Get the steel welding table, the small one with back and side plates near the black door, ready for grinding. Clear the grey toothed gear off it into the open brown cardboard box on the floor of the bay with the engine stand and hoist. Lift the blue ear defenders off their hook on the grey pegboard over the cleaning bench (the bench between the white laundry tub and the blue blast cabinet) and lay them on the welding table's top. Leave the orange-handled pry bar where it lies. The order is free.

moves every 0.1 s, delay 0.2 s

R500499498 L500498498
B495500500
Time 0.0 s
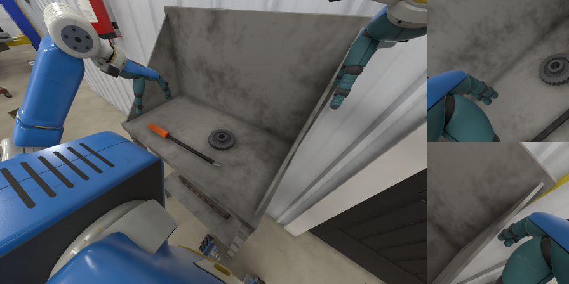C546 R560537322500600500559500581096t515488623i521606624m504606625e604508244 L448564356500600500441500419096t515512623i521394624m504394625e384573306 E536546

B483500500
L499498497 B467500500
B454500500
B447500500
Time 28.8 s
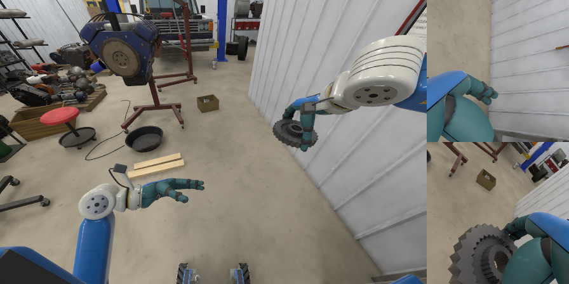C542 R555568335505600502501498600096t516485621i522613619m504612622e622525261 L481596304597488477475436428096t515512623i521394624m504394625e423636228 E500542

B534495502
B537495502
B539494502
B543493502
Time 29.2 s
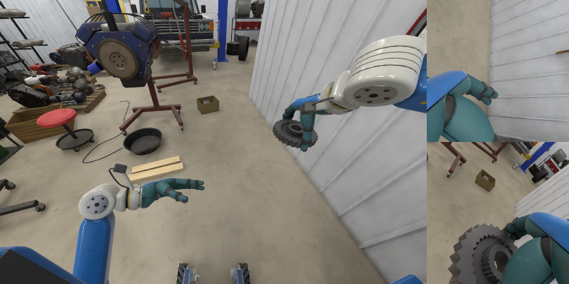C542 R555568335505600502501498600096t516485621i522613619m504612622e622525260 L481596304597488477475436428096t515512623i521394624m504394625e423636227 E500542

B546493502
B549493502
B550493502
B553492503
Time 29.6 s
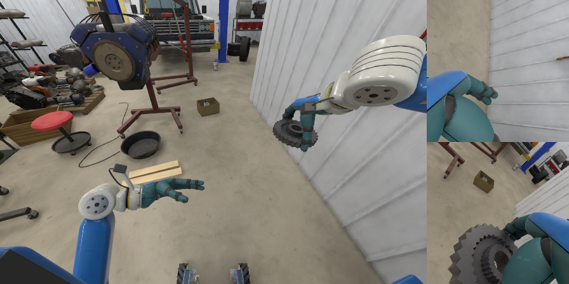C542 R555568335505600502501498600096t516485621i522613619m504612622e622525260 L481596304597488477475436428096t515512623i521394624m504394625e423636227 E500542

B556492503
Rt497537503 B559492503
B561491503
B562491503
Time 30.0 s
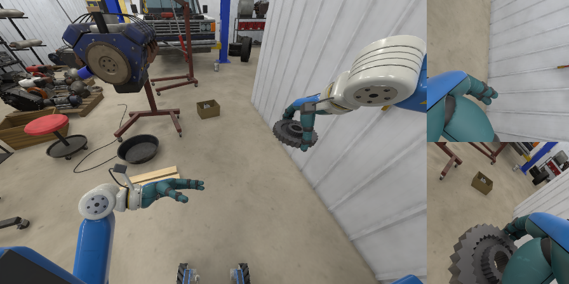C542 R555568335505600502501498600096t516485621i522613619m504612622e622525259 L481596304597488477475436428096t515512623i521394624m504394625e423636226 E500542

B564490503
B566490503
B568490503
B569490503
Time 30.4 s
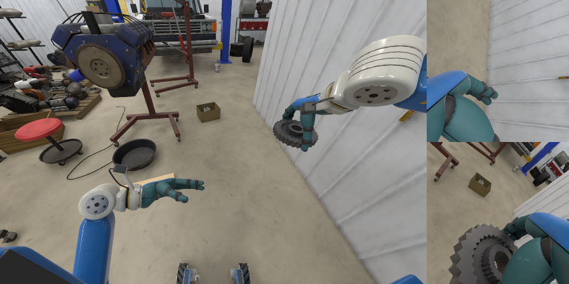C542 R555568335505600502501498600096t515485621i522613619m504612622e622525258 L481596304597488477475436428096t515512623i521394624m504394625e423636226 E500542

B571490503
B572490504
B574489504
B573489503
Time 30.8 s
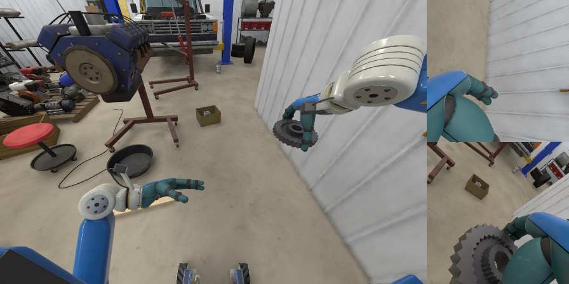C542 R555568335505600502501498600096t515485621i522613619m504612622e622525258 L481596304597488477475436428096t515512623i521394624m504394625e423636225 E500542

B575489503
B575489504
B577489504
B577489504
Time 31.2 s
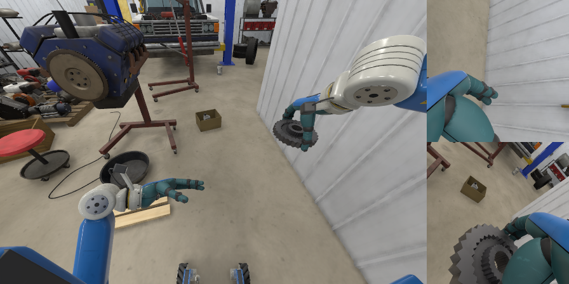C542 R555568335505600502501498600096t515485621i522613619m504612622e622525258 L481596304597488477475436428096t515512623i521394624m504394625e423636225 E500542

B577489504
Rt499537503 B576489503
B578489503
B576489504
